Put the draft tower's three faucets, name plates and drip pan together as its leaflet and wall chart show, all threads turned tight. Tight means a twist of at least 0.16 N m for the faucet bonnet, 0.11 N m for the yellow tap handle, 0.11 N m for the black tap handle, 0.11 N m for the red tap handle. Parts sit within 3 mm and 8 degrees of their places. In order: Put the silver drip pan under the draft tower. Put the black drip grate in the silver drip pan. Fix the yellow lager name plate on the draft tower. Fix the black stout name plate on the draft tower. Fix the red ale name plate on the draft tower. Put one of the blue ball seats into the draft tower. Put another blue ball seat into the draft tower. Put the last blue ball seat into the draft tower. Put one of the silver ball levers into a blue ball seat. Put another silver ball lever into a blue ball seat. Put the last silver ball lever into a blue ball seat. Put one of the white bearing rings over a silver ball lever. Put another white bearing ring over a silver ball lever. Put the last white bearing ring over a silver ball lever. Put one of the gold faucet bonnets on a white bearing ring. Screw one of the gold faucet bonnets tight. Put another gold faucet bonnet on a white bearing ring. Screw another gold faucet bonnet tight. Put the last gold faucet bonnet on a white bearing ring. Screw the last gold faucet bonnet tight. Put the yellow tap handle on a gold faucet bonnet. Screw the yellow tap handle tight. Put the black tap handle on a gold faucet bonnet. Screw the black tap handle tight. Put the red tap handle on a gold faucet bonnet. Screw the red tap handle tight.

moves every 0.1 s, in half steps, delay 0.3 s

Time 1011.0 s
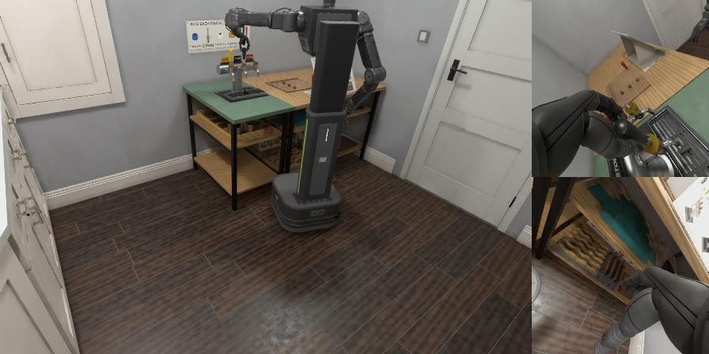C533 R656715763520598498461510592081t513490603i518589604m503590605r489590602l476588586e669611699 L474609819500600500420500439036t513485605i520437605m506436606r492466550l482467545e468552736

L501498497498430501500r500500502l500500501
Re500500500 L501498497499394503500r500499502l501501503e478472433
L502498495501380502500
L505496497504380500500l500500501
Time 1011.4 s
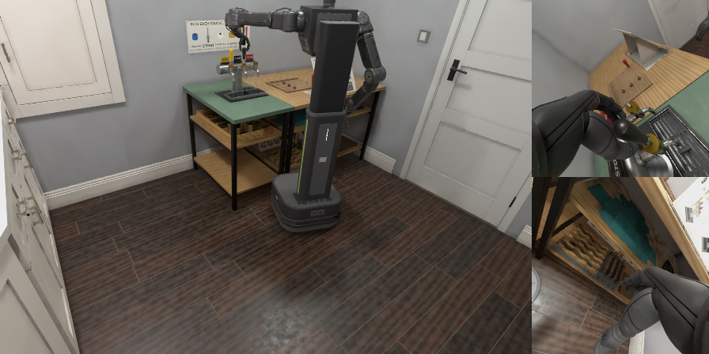C533 R656715763520598498461510592081t513490603i518589604m503590605r489590602l476588586e669611699 L474609819500600500425500433037t513486605i520436605m506436605r492467554l482467547e468552735

L506496499505382497500
L505496502504382500500
L504496503504376500500l500500501
L502494504504370503500
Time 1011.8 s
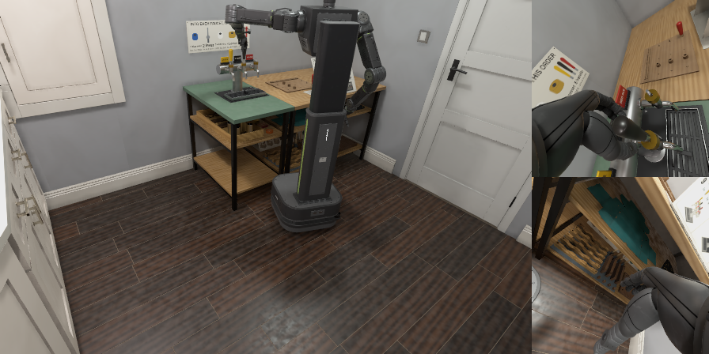C533 R656715763520598498461510592081t513490603i518589604m503590605r489590602l476588586e669611699 L473609818499600498484498401037t513486605i520436605m506436605r492466555l482467550e465547725

L502494504505394504500
L501494502505436504500
hold
hold
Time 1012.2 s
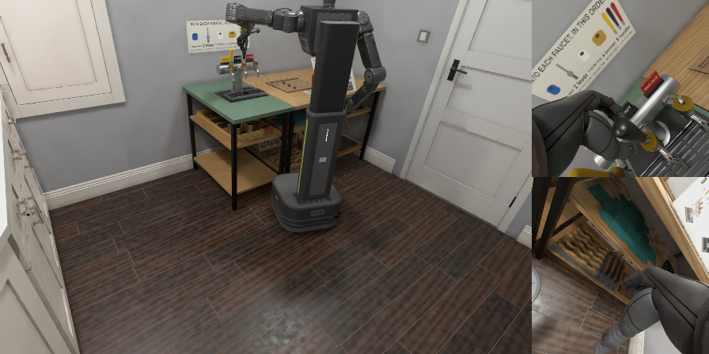C533 R656715763520598498461510592081t513490603i518589604m503590605r490590602l476588586e669611699 L474609818501600500559499419037t513486605i520436605m506436605r492466555l482467550e466546729

hold
hold
hold
hold
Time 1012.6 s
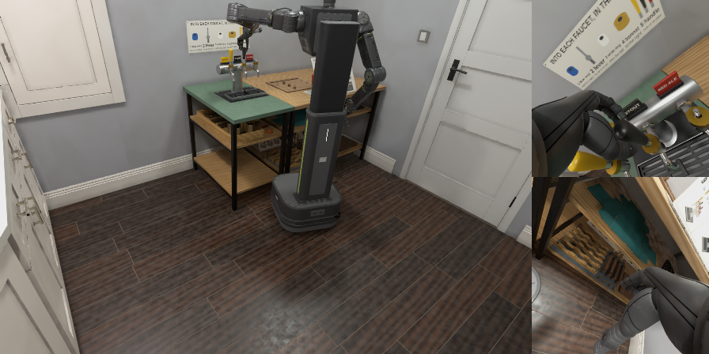C533 R656715763520598498461510592081t513490603i518589604m503590605r489590602l476588586e669611699 L474609819500600501568501427037t513486605i520436605m506436605r492466555l482467550e466546731

hold
L503500496
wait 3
L504498500t500496500i500504500m500504500
L506498499t500495500i500505500m500505500
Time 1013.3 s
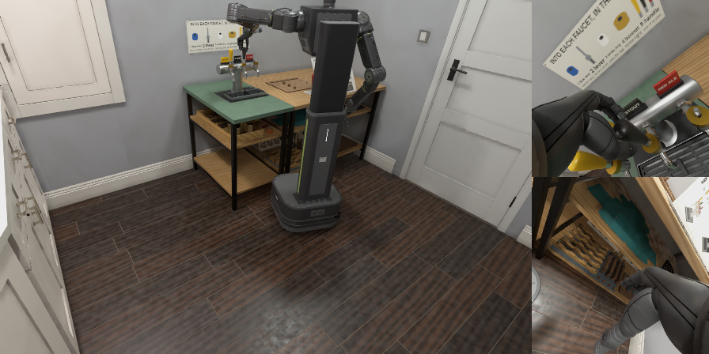C533 R656715763520598498461510592081t513490603i518589604m503590605r489590602l476588586e669611699 L474609818500600501568501427037t513486605i520436605m506436605r492466555l482467550e466546731

Lt500494500i500505500
Lt499495500i500505500m500505500
Lt499495500i500505500m500505500
L502498499500508500500t500498500i500505500m500505500
L502500499499546498500t500495499i500502500m500501500
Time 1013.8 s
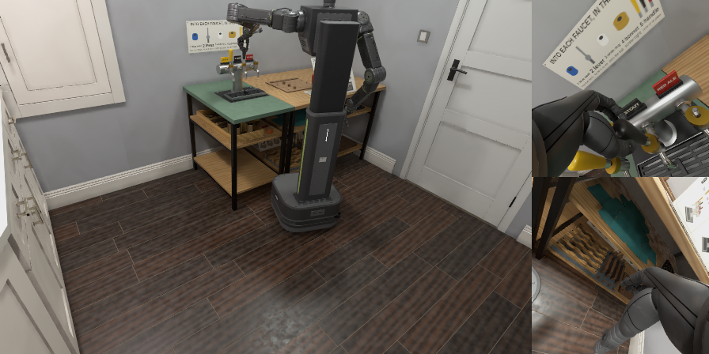C533 R656715763520598498461510592081t513490603i518589604m503590605r489590602l476588586e669611699 L474609819500600501568501427028t513481605i520440605m506441605r492466555l482467550e466546731

L501500497497588499500t501486496i499505498m499504498r500500499l501500498
L500500496500616500500t501478493i498508497m499508496r500500497
L497498495502622499500t501477492i498511497m499510496
L496498497502620499500i499512497m500511496l501500498
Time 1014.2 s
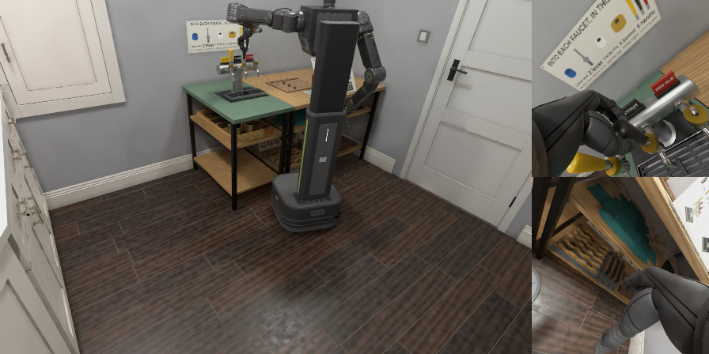C533 R657715763520598498461510592081t513490603i518589604m503590605r489590602l476588586e669611699 L474609819500600500562500422024t513480605i520444606m506444606r492466555l482467550e466546730

L497498499503618501500r500500498
L498498501504622500500r500500498l500500498
L501498502504630498500r500500498l500500498e516524559
L504498503503624496500
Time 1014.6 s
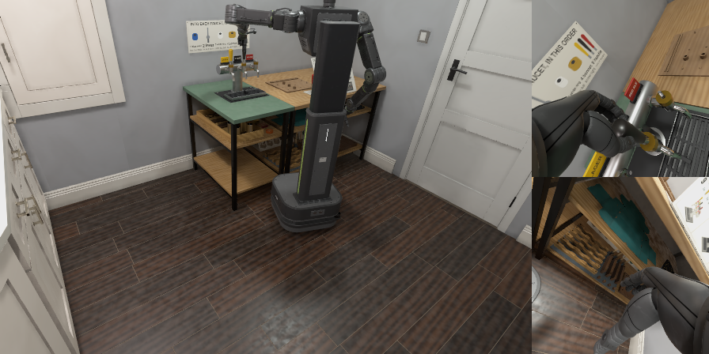C533 R656715763520598498461510592081t513490603i518589604m503590605r489590602l476588586e669611699 L474609818500600498491498400021t514477604i520444605m505443605r492466552l483467548e464548724

L505496502504586495500r500500498l500500498
L507496501503544496500
hold
Lt500479493r499499498l500499499
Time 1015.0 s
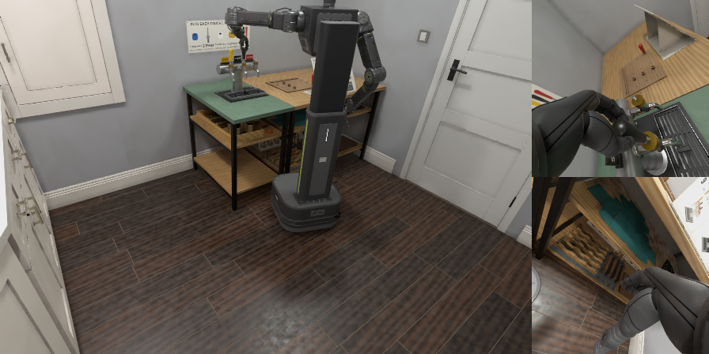C533 R657715763520598498461510592081t513490603i518589604m503590605r489590602l476588586e669611699 L473609818498600499434498425021t514477604i521444605m505443605r492466550l483467546e466551731

hold
hold
hold
hold
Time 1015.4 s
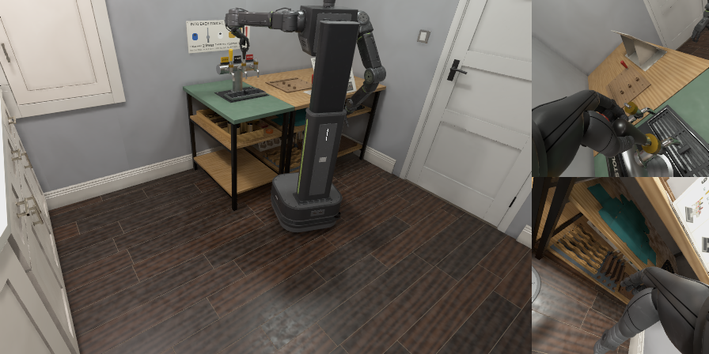C533 R656715763520598498461510592081t513490603i518589604m503590605r489590602l476588586e669611699 L474609818500600500421500439021t513477604i521444605m505443605r492466549l482467544e468552735

L502496499
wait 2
Lt500481494i498511497m500511496r500499500l500499499
Lt500491498i499505499m500505499
Lt500501500i500499500m500499500r500501500l500500501
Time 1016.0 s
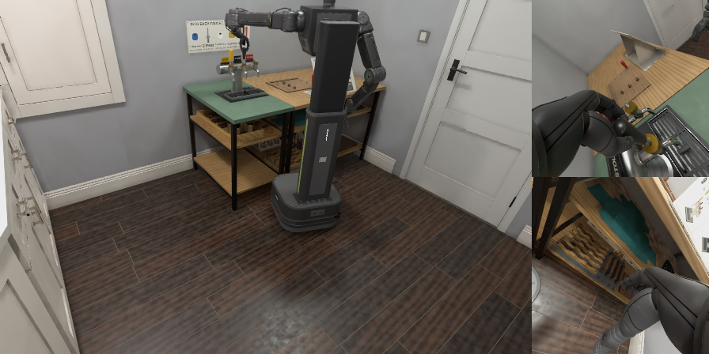C533 R656715763520598498461510592081t513490603i518589604m503590605r489590602l476588586e669611699 L474609819500600500421500439021t513477604i521444605m505443605r491465548l482466544e468552735

Lr500501500l500501501
Lt500501500i500498500m500498500
Lt500501500i500498500m500498500
Lt500503500i500496500m500496500
Lt500506500i499494500m500494500r500500503l501500501
Lm500497500
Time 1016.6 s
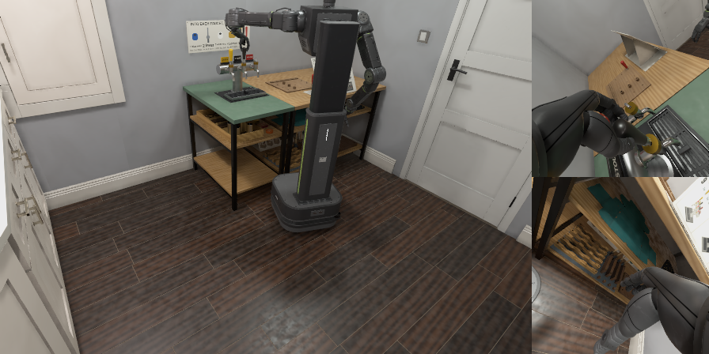C533 R656715763520598498461510592081t513490603i518589604m503590605r489590602l476588586e669611699 L474609819500600500421500439026t513480605i521442606m505441606r491466548l481466544e468552735

Lr500499504l501501504
Lr500500504
Lr500501504
Ll500500501
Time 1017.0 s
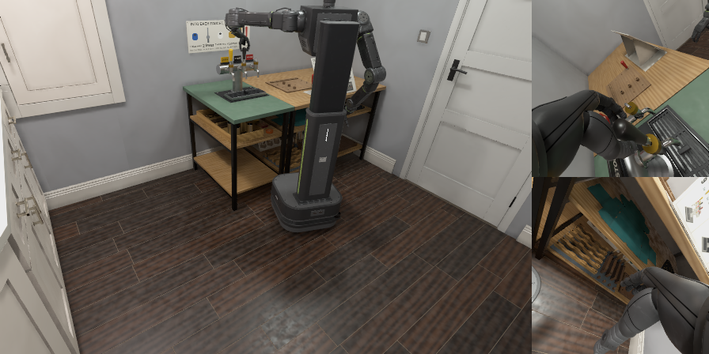C533 R656715763520598498461510592081t513490603i518589604m503590605r489590602l476588586e669611699 L474609819500600500421500439037t513485605i520436606m505436606r492466551l482467546e468552735

L502498499500468500500r500500502l500500502
L499498498499422503500
Re499500498 L501498497501390502500e478470433
L503496496502378499500
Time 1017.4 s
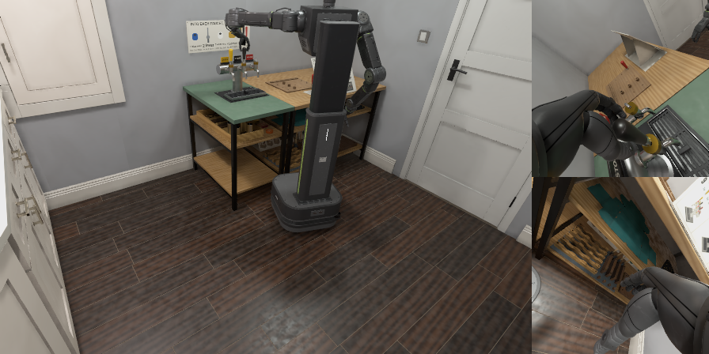C533 R656715763520598498461510592081t513490603i518589604m503590605r489590602l476588586e669611699 L474609819500600500421500438037t513485605i520435606m505436606r492467555l482467548e468552735

L505496497504380498500
L506498499504382498500
L505498502504382500500e499496498
L504496503504374500500
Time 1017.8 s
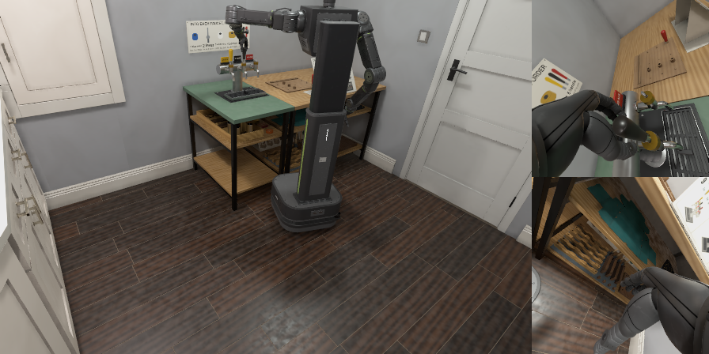C533 R656715763520598498461510592081t513490603i518589604m503590605r490590602l476588586e668611698 L473609818499600498471498404037t513485605i520435606m505436606r492466556l482467550e465548726

L502494504504372503500
L501494502504402503500
L501494502503444505500
L502496499502478504500
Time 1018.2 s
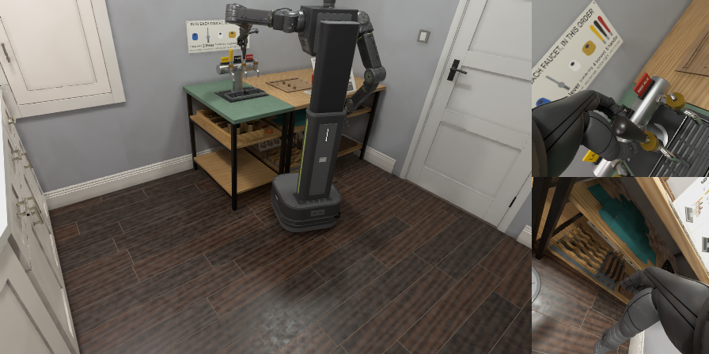C533 R656715763520598498461510592081t513490603i518589604m503590605r489590602l476588586e668611699 L474609818501600499548498412037t513485605i520435606m505436606r492466556l482467550e465547727

L501498497
hold
hold
L504500500t500495500i500506500m500506500
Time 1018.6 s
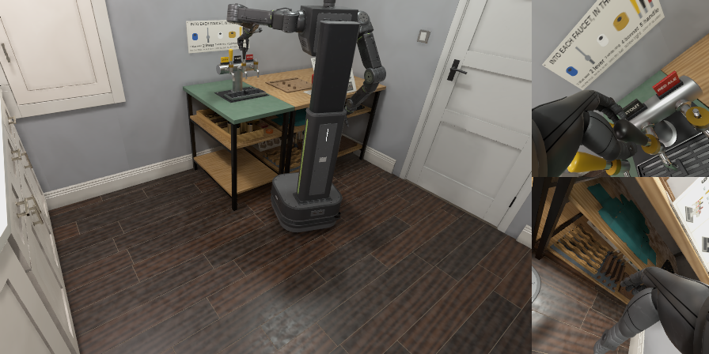C533 R657715763520598498461510592081t513490603i518589604m503590605r489590602l476588586e668611699 L474609819500600501568501427037t513485605i520435606m505436606r492466556l482467550e466547731

L506500503
Lt500495500i500506500m500506500
L504498500t500495500i500507500m500506500
Li500507500m500506500
